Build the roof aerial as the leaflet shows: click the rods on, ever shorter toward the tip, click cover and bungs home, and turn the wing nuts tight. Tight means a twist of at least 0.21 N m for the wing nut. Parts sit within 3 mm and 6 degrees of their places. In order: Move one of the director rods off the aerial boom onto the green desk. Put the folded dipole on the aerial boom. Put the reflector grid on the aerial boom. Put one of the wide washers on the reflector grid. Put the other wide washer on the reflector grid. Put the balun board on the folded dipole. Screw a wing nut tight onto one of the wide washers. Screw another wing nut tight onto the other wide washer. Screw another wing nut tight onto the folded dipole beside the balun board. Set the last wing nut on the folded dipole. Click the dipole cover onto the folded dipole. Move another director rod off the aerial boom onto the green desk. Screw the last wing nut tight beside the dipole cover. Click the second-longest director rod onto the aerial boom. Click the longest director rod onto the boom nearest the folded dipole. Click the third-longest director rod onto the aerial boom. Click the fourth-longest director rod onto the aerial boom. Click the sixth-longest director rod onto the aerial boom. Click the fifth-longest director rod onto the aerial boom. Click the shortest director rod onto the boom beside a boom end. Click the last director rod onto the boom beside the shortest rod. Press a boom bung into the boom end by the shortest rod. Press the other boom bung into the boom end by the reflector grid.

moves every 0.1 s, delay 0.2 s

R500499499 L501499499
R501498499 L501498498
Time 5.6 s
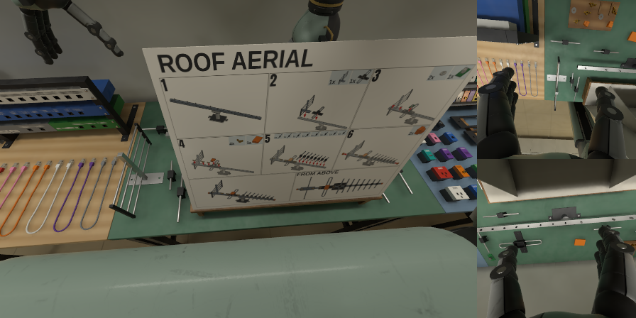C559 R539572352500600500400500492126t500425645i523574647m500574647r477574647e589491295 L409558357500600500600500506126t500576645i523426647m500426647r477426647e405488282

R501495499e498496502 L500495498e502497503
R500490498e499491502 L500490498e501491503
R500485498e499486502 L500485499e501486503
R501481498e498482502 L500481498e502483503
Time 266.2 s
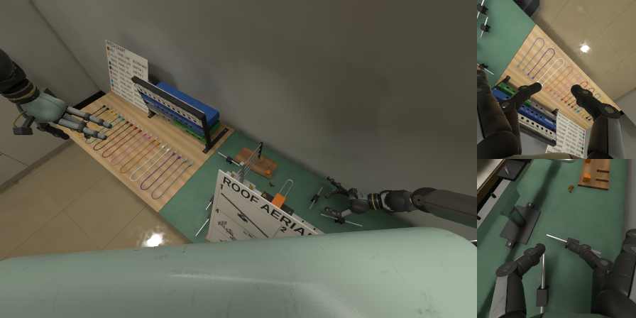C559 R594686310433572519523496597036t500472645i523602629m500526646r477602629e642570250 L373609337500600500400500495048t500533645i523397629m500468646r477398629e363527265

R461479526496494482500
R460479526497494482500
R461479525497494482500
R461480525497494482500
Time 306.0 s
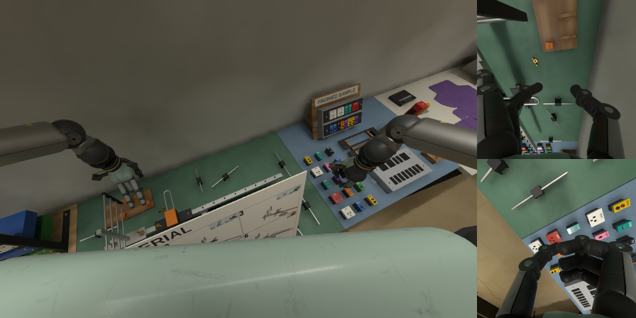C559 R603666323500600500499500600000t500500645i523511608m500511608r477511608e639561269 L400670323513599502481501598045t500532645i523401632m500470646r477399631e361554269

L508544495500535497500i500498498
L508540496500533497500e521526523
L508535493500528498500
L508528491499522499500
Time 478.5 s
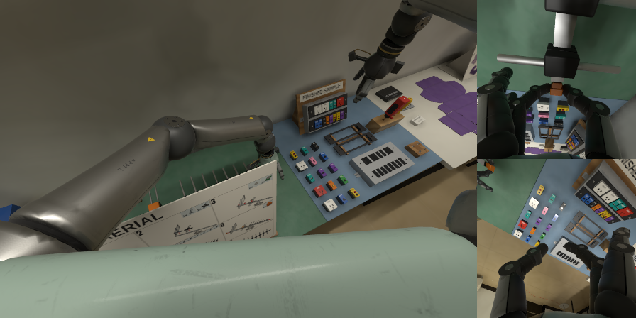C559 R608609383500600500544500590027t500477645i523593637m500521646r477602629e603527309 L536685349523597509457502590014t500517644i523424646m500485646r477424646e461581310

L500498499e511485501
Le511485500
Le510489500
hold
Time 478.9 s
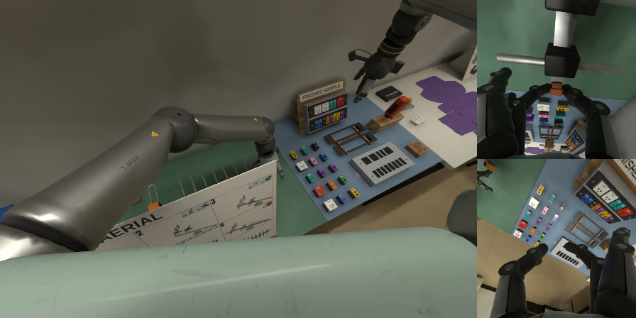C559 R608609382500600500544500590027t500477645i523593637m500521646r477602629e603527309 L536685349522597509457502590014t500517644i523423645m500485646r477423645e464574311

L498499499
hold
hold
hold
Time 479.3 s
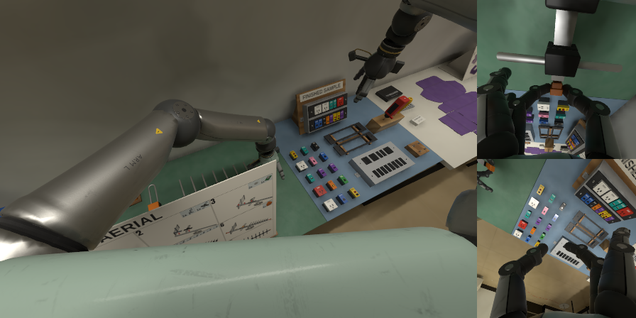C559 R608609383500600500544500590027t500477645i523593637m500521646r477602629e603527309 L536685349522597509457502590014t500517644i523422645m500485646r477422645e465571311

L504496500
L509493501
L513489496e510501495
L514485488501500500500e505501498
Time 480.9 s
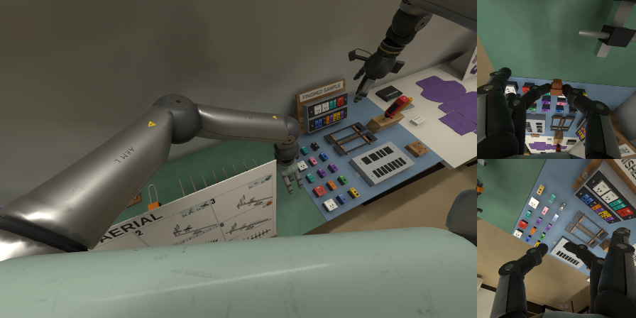C559 R608609383500600500544500590027t500477645i523593637m500521646r477602629e603527309 L549670332522597510457500590014t500517644i523422645m500485646r477422645e466568312

Le511481500
L500498499e512477499
Le512479498
L499498500500500499500e513477497
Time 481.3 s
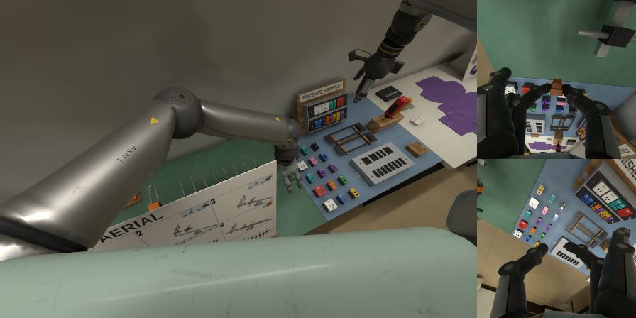C559 R608609383500600500544500590027t500477645i523593637m500521646r477602629e603527309 L549670332521597510457500590014t500517644i523422645m500485646r477422645e468564312

Le510484497
hold
hold
hold
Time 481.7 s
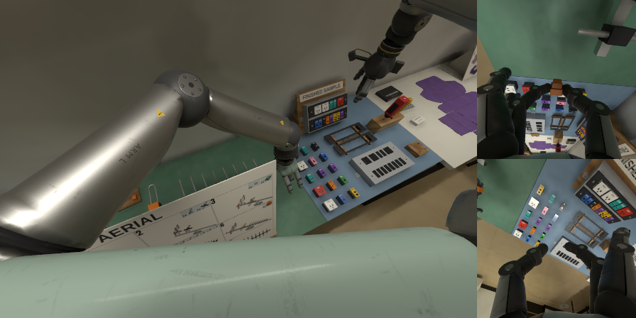C559 R608609383500600500544500590027t500477645i523593637m500521646r477602629e603527309 L549670333522597510457501590014t500517644i523422645m500485646r477422645e473555311

hold
hold
L499499498e496512501
Le492520502
Le490520501
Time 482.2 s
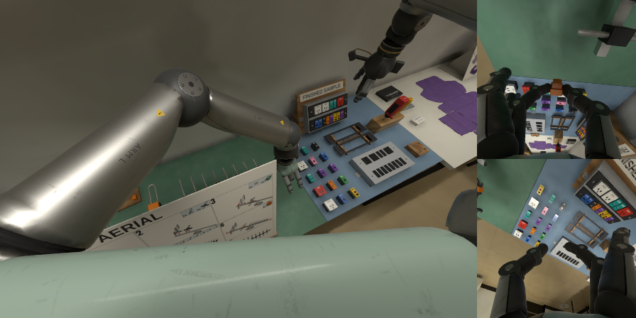C559 R608609383500600500544500590027t500477645i523593637m500521646r477602629e603527309 L549670333522597510457501590014t500517644i523422645m500485646r477422645e473555311

Le493520500
hold
hold
hold
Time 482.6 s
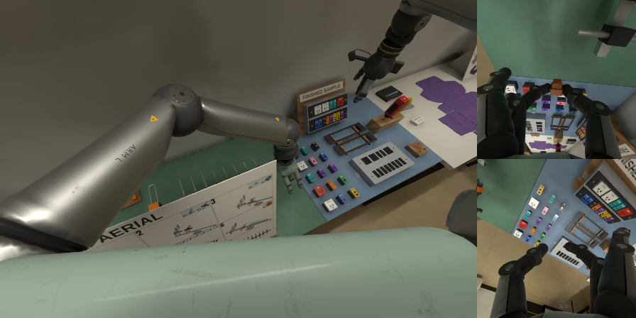C559 R608609383500600500544500590027t500477645i523593637m500521646r477602629e603527309 L549670332522597510456501590014t500517644i523422645m500485646r477422645e468563312

B500499500
B503492500
B508480500
B512468500
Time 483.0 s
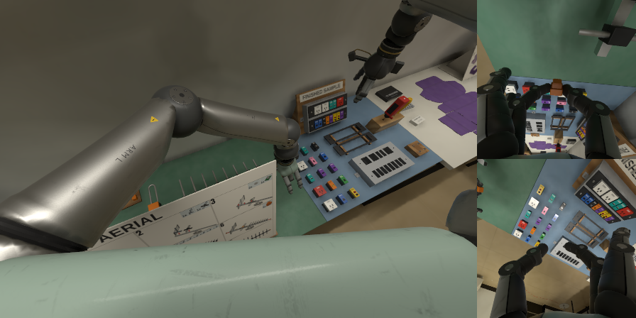C559 R608609383500600500544500590027t500477645i523593637m500521646r477602629e603527309 L549670333522597510456501590014t500517644i523422645m500485646r477422645e468564312

L504501501500500501500 B515459500
B516457500
L502500499 B515460500
B512469500
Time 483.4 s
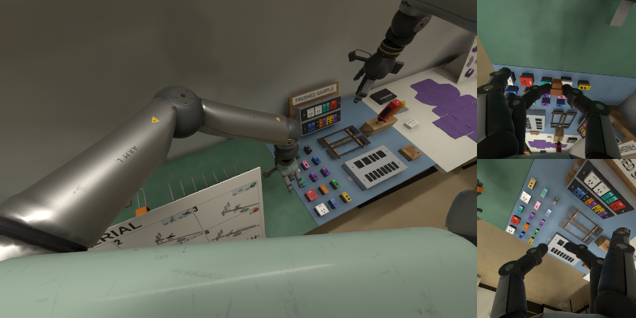C559 R609609383500600500544500590027t500477645i523593637m500521646r477602629e601527309 L550670333522597510457501590014t500517644i523422645m500485646r477422645e467564311

B506483500
hold
hold
hold
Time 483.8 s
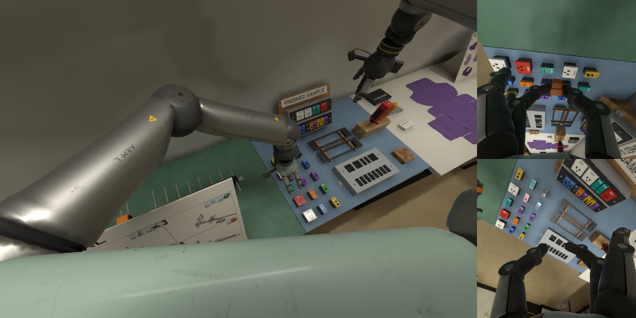C559 R606610382500600500544500590027t500477645i523593637m500521646r477602629e600527307 L547671332521597510456500590014t500517644i523422645m500485646r477422645e464563311

hold
hold
hold
hold
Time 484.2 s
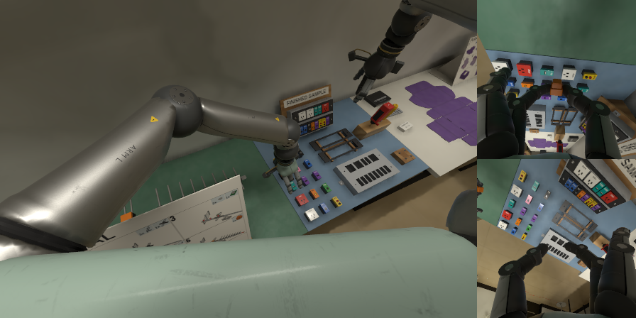C559 R609608383500600500544500590027t500477645i523593637m500521646r477602629e605527310 L549670333522597510456501590014t500517644i523422645m500485646r477422645e470564313

hold
hold
hold
L494501500e496507500
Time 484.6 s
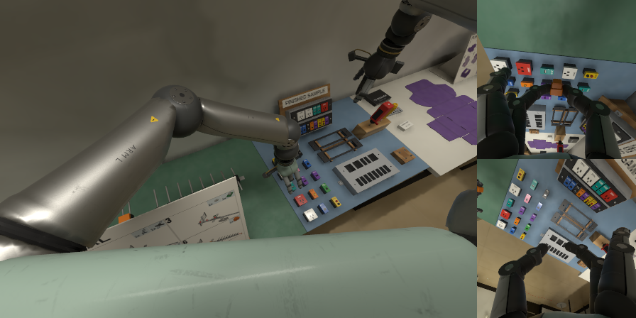C559 R608609382500600500544500590027t500477645i523593637m500521646r477602629e603527309 L548670332522597510456500590014t500517644i523422645m500485646r477422645e468563312

L488503501500500501500e490511502
L479506503500500502500
L471508505499501503500
L462510506499501504500
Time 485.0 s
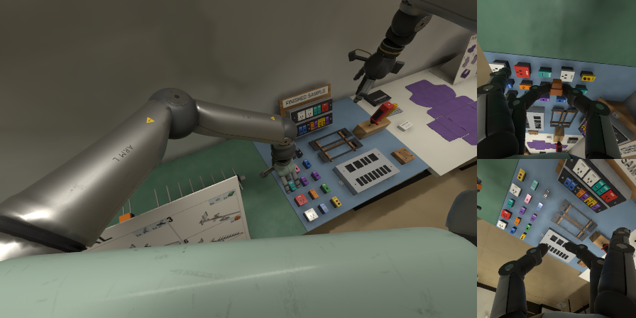C559 R608609383500600500544500590027t500477645i523593637m500521646r477602629e603527309 L545671333521597510456500590014t500517644i523422645m500485646r477422645e466565313

L456512507499501506500
L454513507499501506500
L456514507499500506500
L462515504499500505500
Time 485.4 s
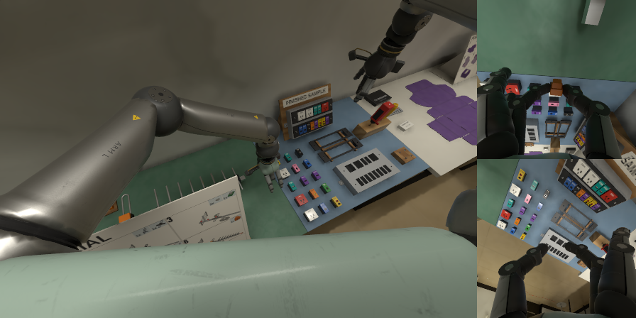C559 R608608383500600500544500590027t500477645i523593637m500521646r477602629e603527309 L529676336514599508458498591014t500517644i523422645m500485646r477422645e457566315

L468515501
L479513499
L488511497
L495506497
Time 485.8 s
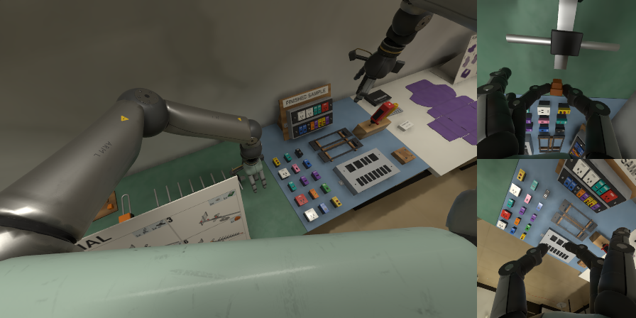C559 R608608383500600500544500590027t500477645i523593637m500521646r477602629e603527309 L514683338509599507458497591014t500517644i523422645m500485646r477422645e449568316

L498502498
hold
hold
hold
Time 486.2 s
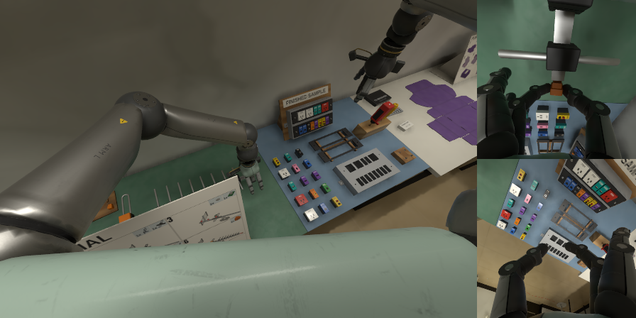C559 R608608383500600500544500590027t500477645i523593637m500521646r477602629e603527309 L512685338509599507458497591014t500517644i523422645m500485646r477422645e447570316

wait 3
L500499499
hold
L499499499
hold
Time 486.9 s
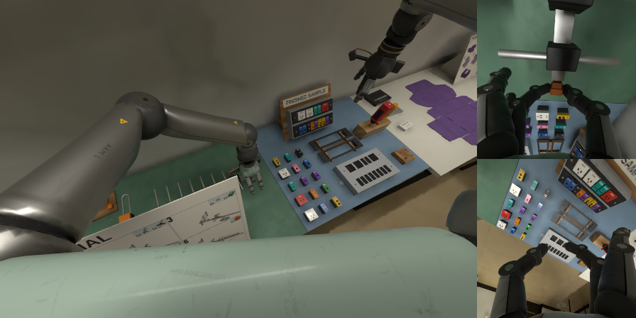C559 R608608383500600500544500590027t500477645i523593637m500521646r477602629e603527309 L512685338509599507458497591014t500517644i523422645m500485646r477422645e447570316

L498499499501501500500
L498500498503501499500
L497500497
L496500497502500499500e497498500
L495499498
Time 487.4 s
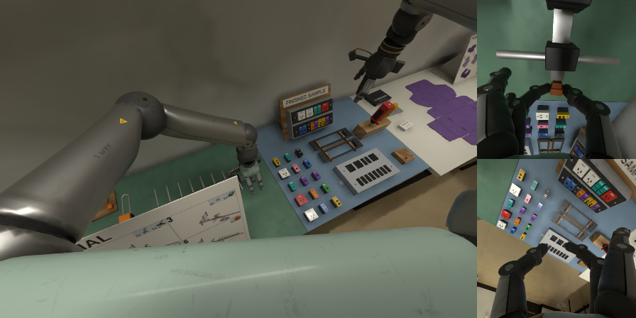C559 R608608383500600500544500590027t500477645i523593637m500521646r477602629e603527309 L512685338509599509459495591014t500517644i523422645m500485646r477422645e446570316

L495499497
L496499497
L496499498
L496499498
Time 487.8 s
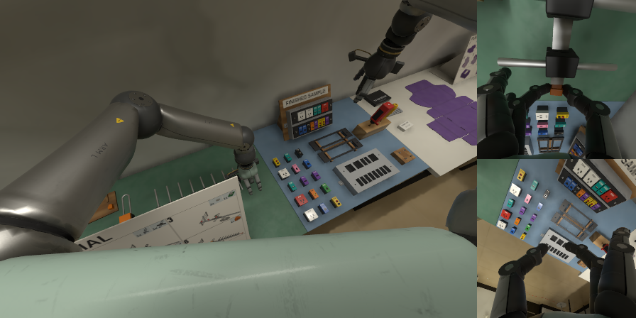C559 R608609383500600500544500590027t500477645i523593637m500521646r477602629e603527309 L510686337510599511459494591014t500517644i523422645m500485646r477422645e445569316

L495500497t500482492m500527486
L495500497t500479490m500532482
Lt500475488m500537478
Lt500472485m500540473
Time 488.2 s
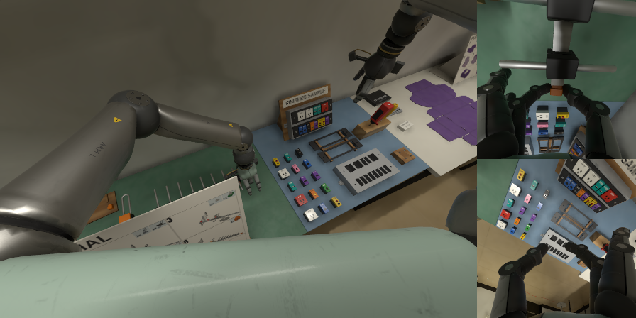C559 R608609382500600500544500590027t500477645i523593637m500521646r477602629e603527309 L510686337510599511459494591014t500517644i523422645m500485646r477422645e443569316

Lt500469483m500544469
Lt500467480m500547464
L496500498
L498500499
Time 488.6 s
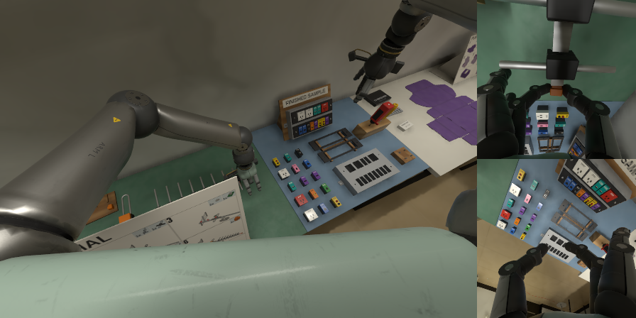C559 R608609382500600500544500590027t500477645i523593637m500521646r477602629e603527309 L510686337511599511459494591013t500516644i523422645m500485646r477422645e443569316

L500499499
hold
Lt500470483i500501500m500545467
Lt500475487i500502501m500540475r500502501
